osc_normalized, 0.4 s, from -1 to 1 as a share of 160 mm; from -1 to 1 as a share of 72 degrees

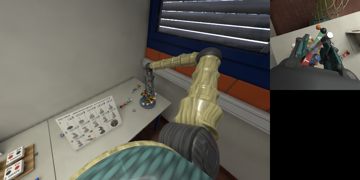R 518 -623 209, -49 41 -77, 65 76 0, 46. Base. Head -42 43. Camera 112 -57 840, 54 -49 -68, -67 -74 0

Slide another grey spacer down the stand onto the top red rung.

[0.064, -0.065, 0.063, 0.002, 0.000, 0.000, 0.18, 0.000, 0.000, 0.000, 0.000, 0.000]
